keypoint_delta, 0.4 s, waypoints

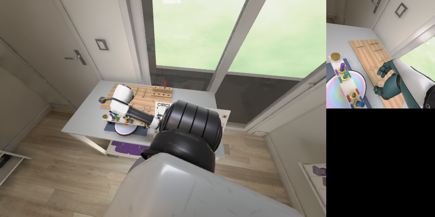R -231 551 442, 0 100 0, -33 0 94, 32, tips 15 23 124, 24 70 125, 6 70 125, -10 40 61, -22 40 55. Base. Head -67 53. Camera 1549, 0 80 60, 100 0 0

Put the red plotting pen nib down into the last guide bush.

R476493657476499505523499501t500500500i499500500m500499500r500500505l501499504 B500500500 E500500
